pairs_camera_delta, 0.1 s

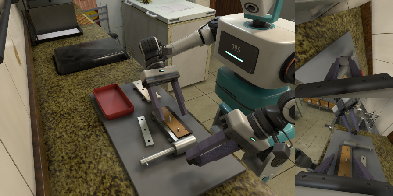R 86 56 752, 30 94 -19, -90 21 -38, 78. L 129 157 588, -70 54 47, -71 -50 -49, 36. Base. Camera 543, -5 -82 -58

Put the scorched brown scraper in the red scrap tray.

R: position x=+2 y=+9 z=+4 rotation rx=+0.0 ry=+0.0 rz=+0.1 | L: position x=+0 y=+0 z=+0 grip=-35 | base forward=+0 left=+0 turn_left=+0.0
